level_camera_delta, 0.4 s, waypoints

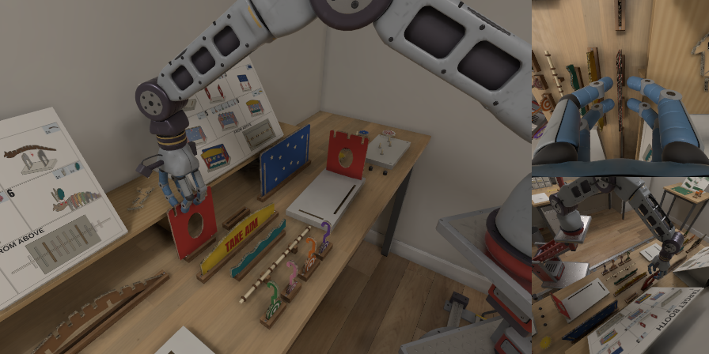R -201 431 566, 1 100 -1, -80 1 60, 19, tips 19 -17 147, 18 17 146, -18 18 146, -18 -17 147. Base. Camera 1387, -1 55 84, 100 2 0

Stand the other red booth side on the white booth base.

R500519500500500500486t500509500i500493500m500493500r500508500 B500500500
